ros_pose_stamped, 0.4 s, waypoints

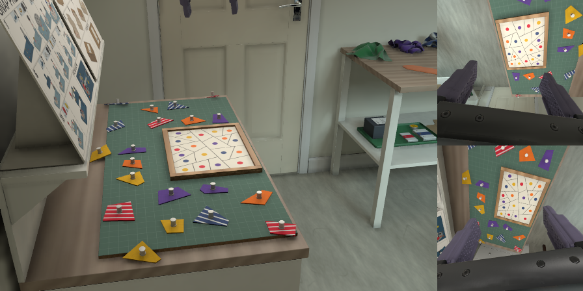R 402 -161 1290, 14 13 -98, -91 -38 -18, 94. L 405 168 1291, -16 -18 -97, 93 -35 -9, 94. Base. Camera 574 1246 1499, -15 -88 -44, -99 17 -1
right_pose: {position: {x: 0.4018, y: -0.1614, z: 1.2897}, orientation: {x: -0.831, y: 0.548, z: -0.025, w: 0.093}}
right_gripper: {position: 0.0940}
left_pose: {position: {x: 0.4054, y: 0.1676, z: 1.2908}, orientation: {x: 0.811, y: 0.572, z: -0.119, w: 0.026}}
left_gripper: {position: 0.0940}
base: {forward: 0.0000, left: 0.0000, turn_left: 0.000}

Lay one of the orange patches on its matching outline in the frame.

right_pose: {position: {x: 0.4017, y: -0.1611, z: 1.1847}, orientation: {x: -0.830, y: 0.549, z: -0.025, w: 0.094}}
left_pose: {position: {x: 0.4048, y: 0.1675, z: 1.1865}, orientation: {x: 0.811, y: 0.572, z: -0.120, w: 0.025}}
